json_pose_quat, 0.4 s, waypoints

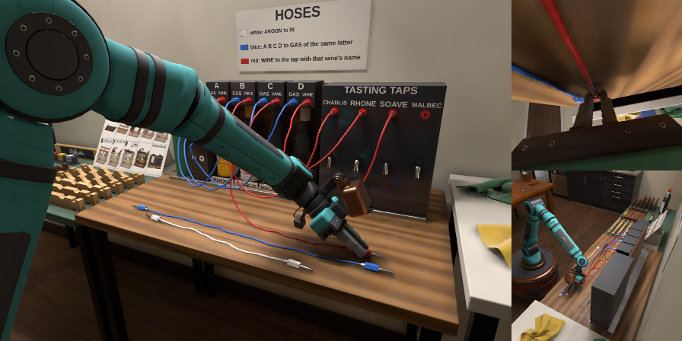R 764 -344 22, -4 -77 -64, 100 -5 0, 15. Camera 99 -403 427, 86 41 -32, 42 -91 -3
{"arm": {"position": [0.764, -0.344, 0.022], "rotation": [0.290, 0.657, 0.624, -0.307], "gripper": 0.015}}

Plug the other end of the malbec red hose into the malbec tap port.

{"arm": {"position": [0.759, -0.355, 0.127], "rotation": [0.357, 0.491, 0.760, -0.231], "gripper": 0.000}}
